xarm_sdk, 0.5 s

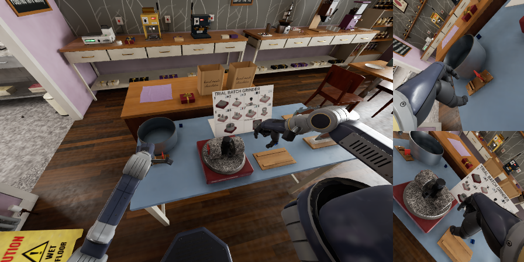R 400 -375 240, 0 0 -100, 94 33 0, 29, tips 15 16 124, 15 78 125, 6 43 75, -10 40 66, -21 39 60. L 506 128 113, 21 13 -97, -98 9 -20, 34, tips 15 -13 125, 15 -80 126, 7 -44 73, -10 -40 65, -21 -39 59. Base. Camera 110 -18 687, 67 -15 -73, -21 -98 0
right.set_servo_cartesian([400.2, -375.4, 239.7, 179.9, 0.0, 109.2])
right.set_gripper_position(259)
right.move_thumb(14.7, 16.3, 124.1)
right.move_index(14.9, 77.5, 125.5)
right.move_middle(6.4, 43.5, 74.6)
right.move_ring(-9.6, 40.3, 66.2)
right.move_little(-21.1, 38.8, 59.9)
left.set_servo_cartesian([506.2, 128.2, 112.9, -168.4, 8.3, -93.4])
left.set_gripper_position(299)
left.move_thumb(15.3, -13.1, 124.6)
left.move_index(15.2, -80.1, 125.6)
left.move_middle(6.5, -43.6, 72.9)
left.move_ring(-10.0, -40.2, 65.0)
left.move_little(-21.4, -39.3, 58.9)
base.move(0.0, 0.0, 0.0)

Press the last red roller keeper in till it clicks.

right.set_servo_cartesian([398.6, -380.1, 236.7, 179.9, -0.1, 110.2])
right.set_gripper_position(285)
right.move_thumb(14.8, 14.3, 124.1)
right.move_index(14.9, 79.8, 125.5)
right.move_middle(6.4, 43.4, 74.6)
right.move_ring(-9.6, 40.4, 66.3)
right.move_little(-20.9, 39.1, 59.4)
left.set_servo_cartesian([552.0, 80.9, 78.1, -164.7, 10.0, -88.8])
left.set_gripper_position(258)
left.move_thumb(15.2, -14.6, 123.6)
left.move_index(15.2, -74.8, 125.7)
left.move_middle(6.8, -43.6, 74.5)
left.move_ring(-9.8, -40.2, 66.6)
left.move_little(-21.4, -39.3, 59.9)
base.move(0.0, -0.3, 0.0)
